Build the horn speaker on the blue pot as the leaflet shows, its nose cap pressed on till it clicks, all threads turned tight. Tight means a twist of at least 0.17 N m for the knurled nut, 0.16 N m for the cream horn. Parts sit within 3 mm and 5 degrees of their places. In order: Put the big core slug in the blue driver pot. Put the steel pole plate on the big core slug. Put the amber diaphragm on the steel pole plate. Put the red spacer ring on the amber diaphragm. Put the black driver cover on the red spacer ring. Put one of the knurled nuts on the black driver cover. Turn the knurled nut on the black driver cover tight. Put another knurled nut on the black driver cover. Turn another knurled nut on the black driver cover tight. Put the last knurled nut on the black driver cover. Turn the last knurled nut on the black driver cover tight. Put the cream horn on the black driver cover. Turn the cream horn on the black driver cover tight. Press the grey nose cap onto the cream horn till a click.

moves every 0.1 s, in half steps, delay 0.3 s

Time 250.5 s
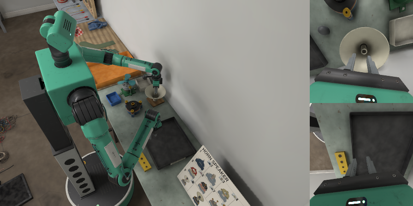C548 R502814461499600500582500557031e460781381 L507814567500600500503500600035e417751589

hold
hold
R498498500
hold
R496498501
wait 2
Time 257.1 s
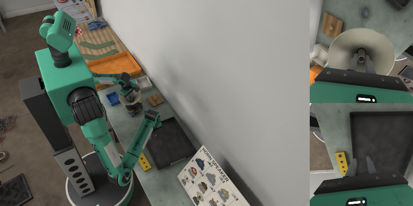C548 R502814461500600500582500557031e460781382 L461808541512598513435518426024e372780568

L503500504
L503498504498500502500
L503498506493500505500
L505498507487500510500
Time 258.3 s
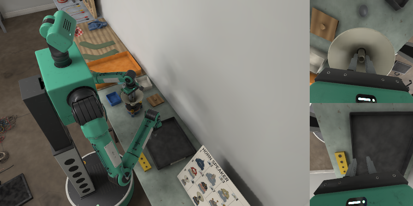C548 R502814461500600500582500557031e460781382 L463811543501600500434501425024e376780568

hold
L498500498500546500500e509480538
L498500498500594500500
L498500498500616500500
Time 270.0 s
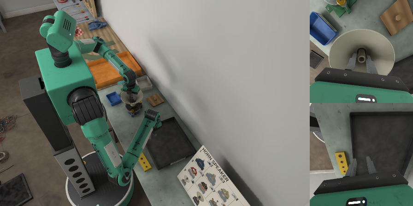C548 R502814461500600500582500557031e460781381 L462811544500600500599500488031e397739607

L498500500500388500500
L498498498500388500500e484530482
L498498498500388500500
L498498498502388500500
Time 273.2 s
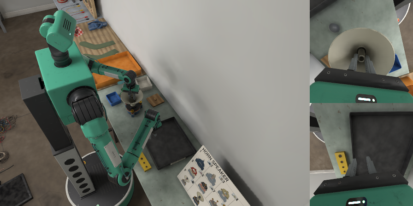C548 R502814461500600500582500557031e460781381 L463811544500600500407500537023e382764590

L494498499500616502500e527456536
L494498499502616500500
L494498499502616500500
L494498499502618502500
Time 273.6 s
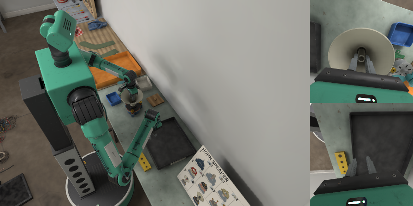C548 R502814461500600500582500557031e460781381 L463811544500600500465501594023e387756598

L494498501502616502500
L494498501502616502500
L494498501502616500500
L494498501502616500500
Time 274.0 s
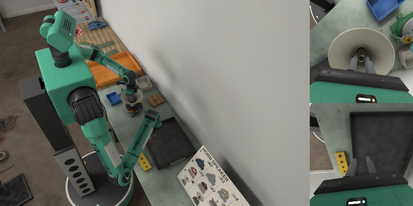C548 R502814461500600500582500557031e460781381 L463811543500600500546500589023e392748603

L496498503502616500500e526460518
L496498503502616500500
L496498503502616500500
L496498503502616500500
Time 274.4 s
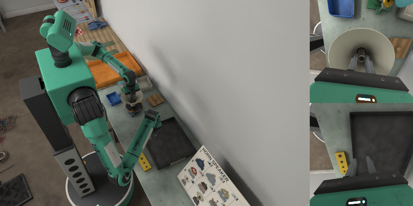C548 R502814461500600500582500557031e460781381 L463811543500600500597500525023e396741607

L496496503502614500500
L498496502502616500500
L498496502502616500500
L498496502502616500500
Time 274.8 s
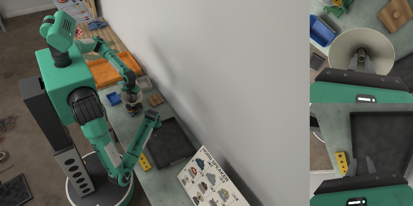C548 R502814461500600500582500557031e460781381 L463811543500600499577499437023e400733609

L498496502502616500500e529460506
L498496502500618500500
L498496500500616500500
L498496500500592500500
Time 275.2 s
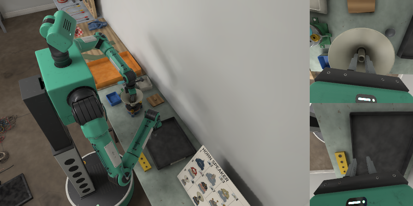C548 R502814461500600500582500557031e460781381 L462811544500600499515499401023e405726611

L498496500500548500500
hold
hold
L498496500500498500510
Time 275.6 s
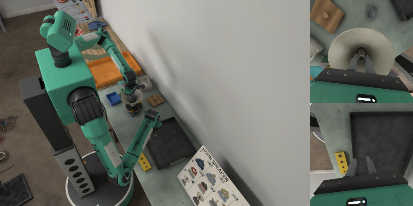C548 R502814461500600500582500557031e460781381 L463811544500600499447500415023e409721611

L498496500500498500508
hold
L498498498
L498500498502492500500
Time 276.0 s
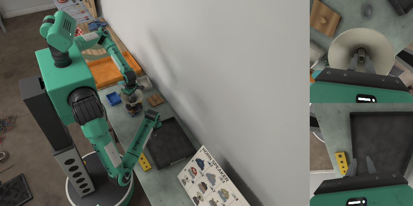C548 R502814461500600500582500557031e460781381 L462811544500600499446499416033e409721611

L498500498502456500500
L498498500500414498500
L498498500500392498500
L498498500500386500500
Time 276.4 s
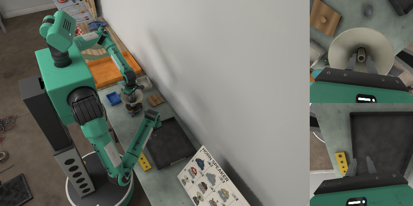C548 R502814461500600500582500557031e460781381 L462811544500600500457500410031e409722611

L500498498500388500500
L500500498500386500500
L498500500500386500500e483526494
L498498500502386498500
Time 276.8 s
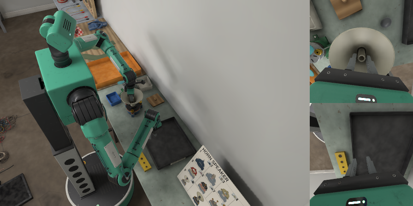C548 R502814461500600500582500557031e460781381 L462811544500600500524500403031e404729610

L498496500502386498500
L498500498500388500500
L498500500500388500500
L498498498500386500500
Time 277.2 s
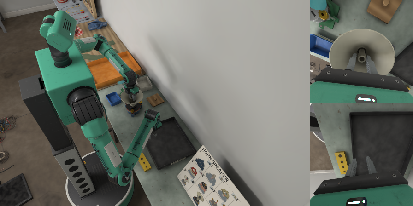C548 R502814461500600500582500557031e460781381 L462811544500600500587500451031e399735609

L498498498500388500500
L498500498500386500500
L498500500500386500500
L498498500500388500500
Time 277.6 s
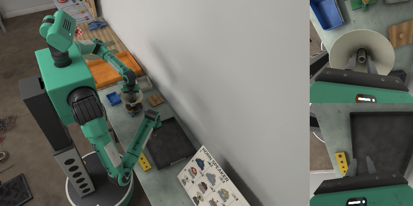C548 R502814461500600500582500557031e460781381 L462811544500600500596500529031e395743606

L498498500502386500500e484532482
L498498498502392500500
L500498498500432498500
hold
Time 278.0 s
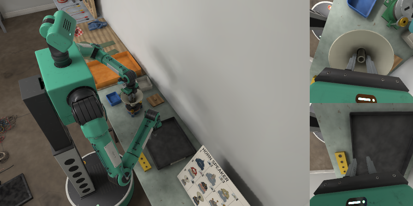C548 R502814461500600500582500557031e460781381 L462811544500600500544501590031e390750602

hold
hold
L498500500500500500469
hold
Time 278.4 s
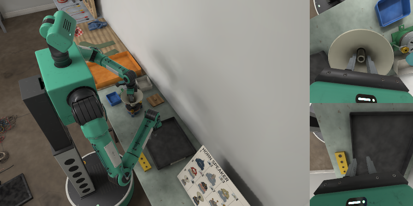C548 R502814461500600500582500557031e460781381 L462811544500600500505500600031e389753600

L498498500
hold
L498498500502524500500
L498498500502566500500
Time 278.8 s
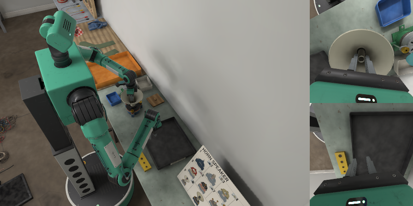C548 R502814461500600500582500557031e460781381 L462811544500600499505501600023e389753600

L498498500502598500500
L498498500502608500500
L498498500500608500500
L498498500500610500500e524462517
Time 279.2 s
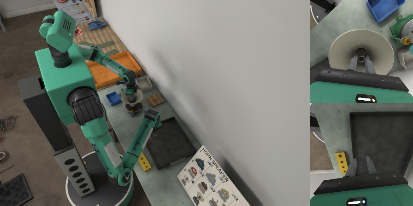C548 R502814461500600500582500557031e460781381 L462811544500600500544500590023e391749603

L498498500500610500500
L496498499500610500500
L496498497500608500500
L496498497502610500500
